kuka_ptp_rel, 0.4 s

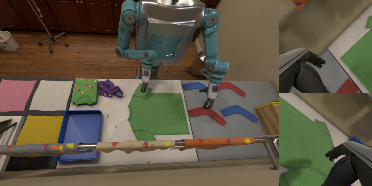R joints -1 13 -44 137 -26 -103 50, 312 -119 107, 0 0 -100, 97 -26 0, 96, tips 15 -12 123, 21 106 124, 4 106 125. L joints 27 27 -15 123 22 -100 26, 471 240 202, -2 0 -100, -100 1 2, 96, tips 15 12 123, 21 -106 124, 4 -106 125. Torso joints 370. Base. Camera 783 -246 905, -45 9 -89, 3 100 9

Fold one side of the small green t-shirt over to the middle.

R: PTP_REL {A1 -0.05, A2 0.06, A3 0.05, A4 -0.05, A5 0.06, A6 0.12, A7 0.06}
L: PTP_REL {A1 -0.08, A2 -1.88, A3 -0.60, A4 0.48, A5 -2.68, A6 -0.50, A7 -0.03}
